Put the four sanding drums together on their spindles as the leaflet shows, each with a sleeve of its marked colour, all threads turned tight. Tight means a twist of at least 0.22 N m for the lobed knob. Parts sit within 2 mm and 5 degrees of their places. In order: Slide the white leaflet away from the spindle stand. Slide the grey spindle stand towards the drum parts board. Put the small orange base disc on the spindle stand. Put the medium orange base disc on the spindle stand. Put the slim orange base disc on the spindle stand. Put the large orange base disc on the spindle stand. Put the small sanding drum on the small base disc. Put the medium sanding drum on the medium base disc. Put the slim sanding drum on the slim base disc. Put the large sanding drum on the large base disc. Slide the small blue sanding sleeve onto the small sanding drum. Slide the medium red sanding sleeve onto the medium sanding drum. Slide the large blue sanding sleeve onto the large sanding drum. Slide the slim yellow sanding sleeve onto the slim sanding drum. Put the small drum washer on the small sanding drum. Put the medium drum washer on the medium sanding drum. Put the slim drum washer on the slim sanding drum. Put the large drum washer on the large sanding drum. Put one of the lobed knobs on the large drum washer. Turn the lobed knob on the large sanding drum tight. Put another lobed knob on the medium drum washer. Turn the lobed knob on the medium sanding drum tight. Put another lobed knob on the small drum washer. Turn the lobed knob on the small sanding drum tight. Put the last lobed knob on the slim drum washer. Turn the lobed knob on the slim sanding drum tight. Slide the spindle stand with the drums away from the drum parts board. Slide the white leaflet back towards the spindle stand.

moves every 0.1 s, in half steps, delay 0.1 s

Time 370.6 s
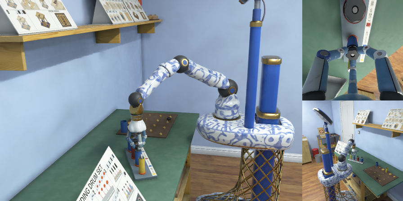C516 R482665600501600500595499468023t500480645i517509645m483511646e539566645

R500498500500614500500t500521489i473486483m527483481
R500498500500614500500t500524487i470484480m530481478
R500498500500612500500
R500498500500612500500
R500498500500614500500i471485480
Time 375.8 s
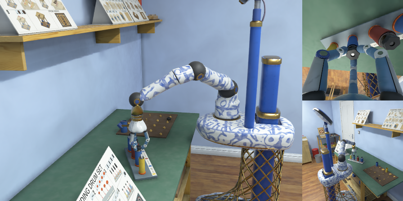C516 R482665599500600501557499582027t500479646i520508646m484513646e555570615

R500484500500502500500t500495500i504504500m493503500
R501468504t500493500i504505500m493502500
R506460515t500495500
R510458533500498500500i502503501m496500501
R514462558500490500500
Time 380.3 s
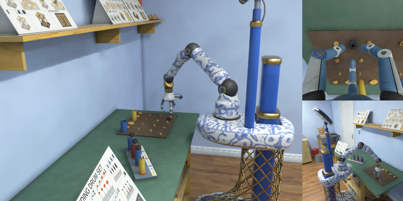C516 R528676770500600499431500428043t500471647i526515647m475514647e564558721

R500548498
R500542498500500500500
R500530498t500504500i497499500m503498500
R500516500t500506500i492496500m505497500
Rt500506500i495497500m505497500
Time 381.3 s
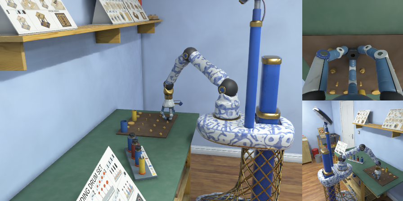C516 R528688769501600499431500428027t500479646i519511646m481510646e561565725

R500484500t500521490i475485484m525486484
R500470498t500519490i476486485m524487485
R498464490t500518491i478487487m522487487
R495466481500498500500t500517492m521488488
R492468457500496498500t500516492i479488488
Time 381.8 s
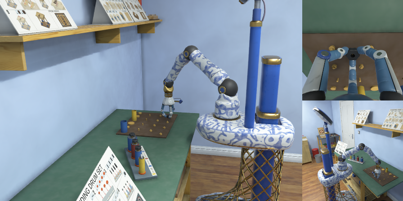C516 R528683769501600499431500428023t500481646i517510646m483510646e562562723

R486468435500492498500i480488488m520489488
R482470416500486500500m520489489
R481470404498480500500t500515493i480488489
R479472398498472500500
R479476396500466498500
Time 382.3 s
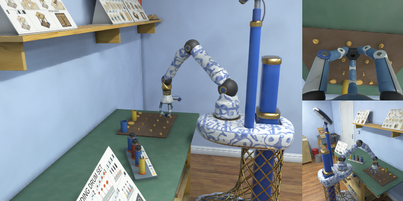C516 R524675751501600500438500421023t500481646i517510646m483510646e563551712

R478478394500458498500m519489490
R478478394498452499500
R478478394498448500500
R478480394498446500500i481489489e503478452
R478482394500446498500
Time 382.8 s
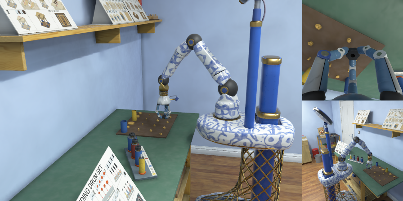C516 R518668723501600500474500403023t500481646i517510646m483510646e564542699

R478482394500446498500t500514493i482489490m518490490
R478482394498446500500
R478482394498446500500
R478484394500446500500
R478486394500446500500
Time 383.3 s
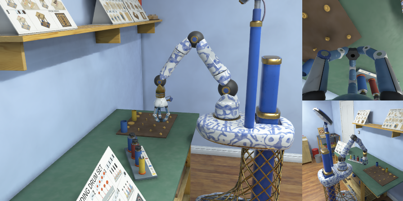C516 R512664697501600500519500402023t500481646i517510646m483510646e564538687

R478486394498446500500
R478486394498446499500
R478486394498446499500
R478486394498446500500
R478486394500446500500
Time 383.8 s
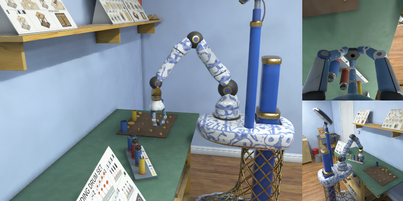C516 R506660666502600500568499427023t500481646i517510646m483510646e561538679

R478488394500446500500
R476488395498446500500
R478490394498446500500
R478490394498446500500
R478490394498446500500e471528458
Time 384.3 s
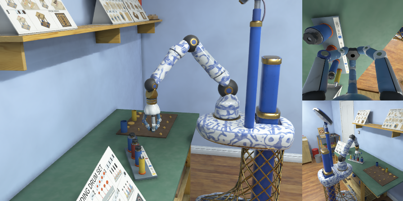C516 R500657638502600501595499469023t500481646i517510646m483510646e554543670

R478490394499448502500
R478492392500450502500
R478494394500454500500
R478496394498460500500
R478496394499470502500
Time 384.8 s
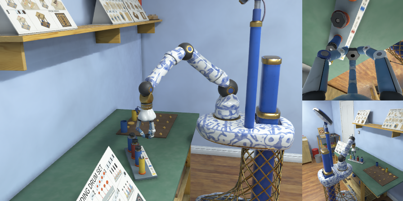C516 R494655609502600501599498516023t500481646i517510646m483510646e546553658

R479498396499478502500
R481504404498484500500
R485508419498490500500
R488512443
R491514465
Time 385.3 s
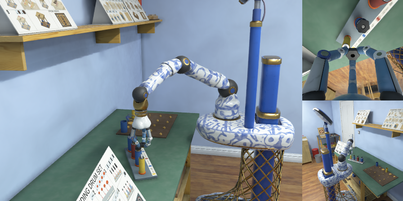C516 R488655583502600501593498536023t500481646i517510646m483510646e540568641

R496510484500500502500
hold
R500500500499500502500
hold
hold
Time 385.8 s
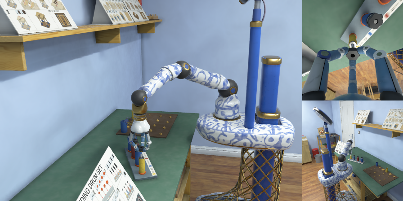C516 R487657579501600501593499536023t500481646i517510646m483510646e539572637

hold
R499504502
R499508502
R499510502
R499510502
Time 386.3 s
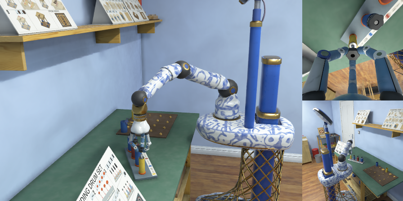C516 R487659579501600501593499536023t500481646i517510646m483510646e539572637

R499510502
R500512502
R500512502
R500510500
R500510500
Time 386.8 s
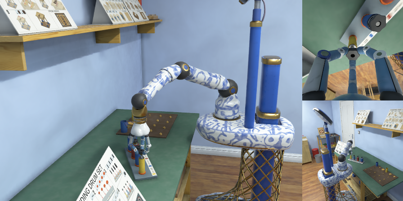C516 R487661579501600501593499536023t500481646i517510646m483510646e538574637

R500510500
R500512500
R500512500
R500512500
R500500500
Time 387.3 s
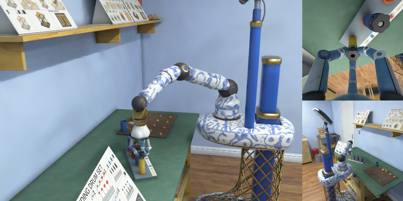C516 R487664579500600500593499536023t500481646i517510646m483510646e538575637

Ri481488489m519490490
hold
hold
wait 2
R499500502500524500500
R499500502500550500500
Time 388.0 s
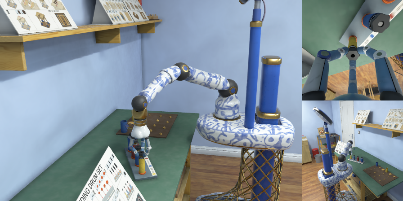C516 R487664579501600501593499536023t500481646i517510646m483510646e538575637

R499500502500580500500
R499500502500602500500
R499500502500612500500
R500500502500616500500
R500500502500616500500
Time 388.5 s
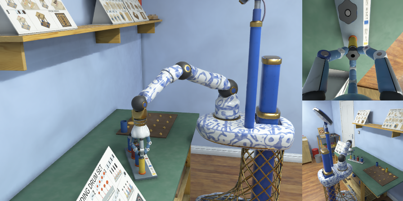C516 R487664579501600501589499454023t500481646i517510646m483511646e540573634

R500500502500616500500
R500500502500616500500
R502500501500614500500
R502500500500614500500
R502500500500614500500
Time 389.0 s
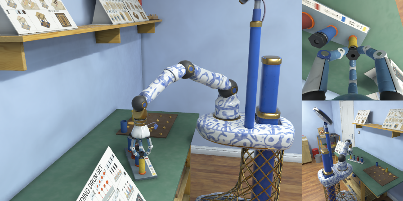C516 R487664579501600500513500401023t500481646i517510646m483511646e544571630

R502500500500614500500
R500500500500614500500i480489489m518488490
R500500498500614500500
R500500498500614500500
R500500498500614500500
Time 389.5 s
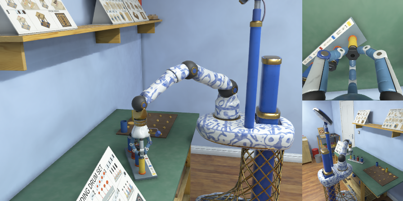C516 R487664579501600501414501449023t500481646i517509646m483510646e547571625

R500502498500614500500
R500502498500614500500t500516493
R500500498500614500500
R500502498500614500500
R498502499500614500500
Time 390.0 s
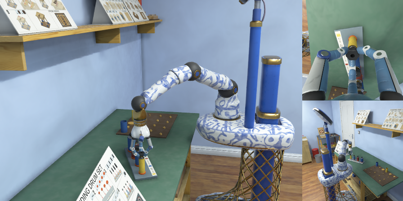C516 R487664579501600501413501549023t500481646i517510646m482510646e550572620

R498502499500616502500
R498502500500616502500t500514494i482490490m518490491
R498502500500614500500
R498502500500610500500t500513494i483490491m517491491
R498502500500590502500
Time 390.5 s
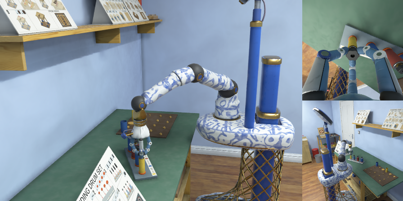C516 R487664579501600501490499599023t500481646i516510646m482510646e553573616

R498502500500566502500t500512494i484490491m516491491
R498502500500536500500m516491492
R498500500500512500500i485491491m515491492
Ri484490491m517490491
hold
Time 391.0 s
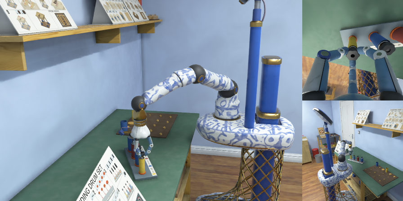C516 R487664579501600501540499592024t500481646i517510646m482510646e555574614

Rt500510495i487492493m514492493
Rt500503499i495497498m505497498
Rt500499500i501500500m499500500
Rt500499500i501501500m499501500
R498502500500498500500t500498500i501501500m499501500
Rt500498500i502501500m499501500
R498500500500494500500t500494500i505502500m496502500
R500500500500476500500i505503500m495503500
R500500500500452500500t500496500i504502500
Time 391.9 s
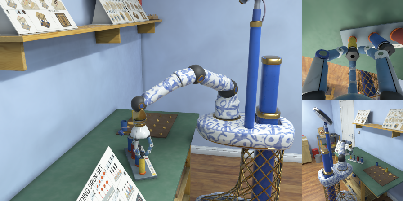C516 R486664579501600501538499592032t500476646i520512646m478512647e555574614

R500498500500420500500t500498500m498501500
R500498500500396500500e494494510
R500500502500384500500i501500500
R502500501500382500500
R500498502500382500500
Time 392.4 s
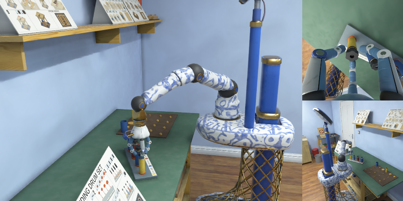C516 R486664579500600501474499597040t500472646i524514646m475514647e553573616

R502498500500382500500
R502498500500382500500
R500498502500382500500
R500498502500382500500
R500500502500382500500
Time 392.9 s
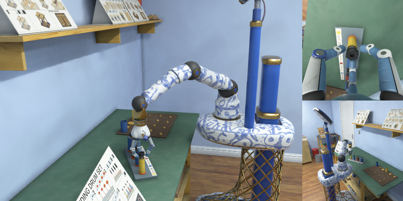C516 R487664579500600501401500511041t500472646i524514646m475514647e550571621

R500500500500382500500
R500498500502384500500
R500498500502384500500
R500500500500382500500
R500500500500382498500
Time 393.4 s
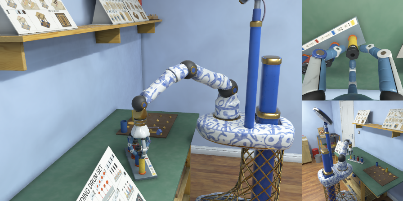C516 R487664579500600501435501424041t500472646i524514646m475514647e546571627

R500500500500382500500
R500500500500382500500
R502500501500382500500
R500500500500382500500
R500498500500382500500
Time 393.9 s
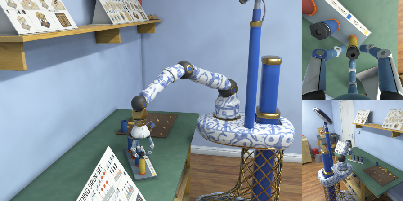C516 R487664579501600500548500412041t500472646i524514646m475514647e542572632

R500498500500384500500
R500500500500386500500t500502500i498499500m503499500
R500500500500406500500t500504500i496498500m505498500
R500500500500432500500
R500500502500464500500t500504500i496498500m504497500
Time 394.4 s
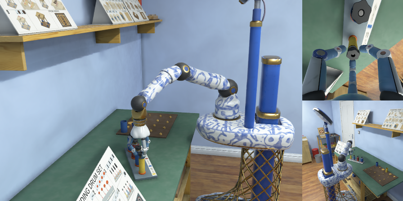C516 R487664579502600501600498495037t500474646i523513646m477513647e539575636

R500500500500492500500t500504500i496498500m504497500
R500500500500524500500t500504500i496498500m504497500
R500500500500550500500t500501499i498499499m503498498
R500500500500582500500t500507497i490494495m511493494
R500500500500606500500t500513494i481490490m519488489
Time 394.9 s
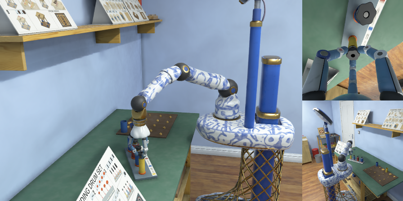C516 R487664579502600501600498493027t500479646i519511647m482511647e539575636

R500498500500616500500t500519490i475487484m524485484
R500498500500618500500t500520490i473487483m525484483
R500498500500618500500
R500496500500618500500t500519490
R500498500500618500500m525484483
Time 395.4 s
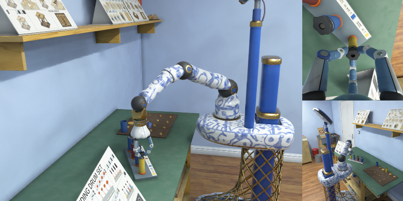C516 R487665579501600500545499411023t500481645i518509645m484510645e542573632

R500498500500618500500
R500498500500618500500
R500498500500618500500
R500498500500618500500e520498472
R500498498500618500500
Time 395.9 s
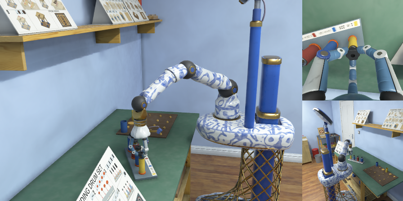C516 R487665579501600500451500413023t500481645i518509645m484510645e546571627

R500498498500618500500
R500498500500618500500
R500498500500618500500
R500498500500618500500
R500498500500618500500
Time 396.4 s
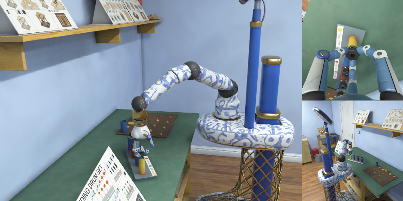C516 R487665579501600501401501515023t500481645i517509645m483510646e550571621

R500498500502618500500
R500498500502618500500
R500498500500618502500
R500498500500618502500
R498498500500614500500
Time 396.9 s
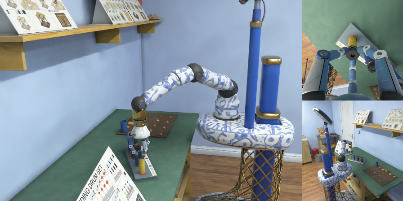C516 R487665579501600501467499594023t500481645i517509645m483510646e553573616

R500498500500594500500
R500498500500568500500
R500498500500536500500
hold
Rt500514493i480491489m518487489
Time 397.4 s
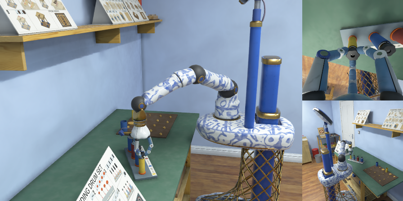C516 R487665579501600501538499592023t500481645i517509645m483510646e555574613

Rt500513494i481492490m517488490
Rt500510495i486494493m513491493
Rt500504499i495498498m505497498
Rt500499500i501500500m501500500
Rt500499500i501500500m500501500
Rt500498500i501500500m499501500
Ri501501499m499501499
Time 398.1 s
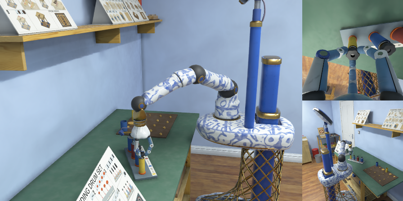C516 R487665579501600501539499592028t500478646i519511646m481511647e555574613

R500498500500496500500t500495500i504502500m496503500
R500498500500476500500i505503500m495503500
R500500502500450500500t500496501
R500500502500420500500t500498501i502502501
R500500500500396500500t500498501
R500500500500386500500t500499500
